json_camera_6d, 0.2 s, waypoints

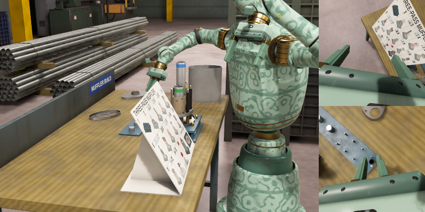R -51 -83 2116, -41 91 -10, -63 -21 75, 24. L 262 -145 1272, -40 91 -8, -62 -21 76, 110. Base. Camera 602, -1 -96 -28
{"right": {"position": [-0.051, -0.083, 2.116], "rotation": [-0.658, -0.366, -0.657, -0.631, -0.207, 0.747], "gripper": 0.024}, "left": {"position": [0.262, -0.145, 1.272], "rotation": [-0.677, -0.350, -0.648, -0.618, -0.207, 0.758], "gripper": 0.110}, "base": [0.000, 0.000, 0.000]}

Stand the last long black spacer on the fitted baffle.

{"right": {"position": [-0.051, -0.083, 2.116], "rotation": [-0.659, -0.366, -0.657, -0.631, -0.207, 0.748], "gripper": 0.010}, "left": {"position": [0.262, -0.145, 1.272], "rotation": [-0.677, -0.350, -0.648, -0.618, -0.207, 0.758], "gripper": 0.110}, "base": [0.000, 0.000, 0.000]}
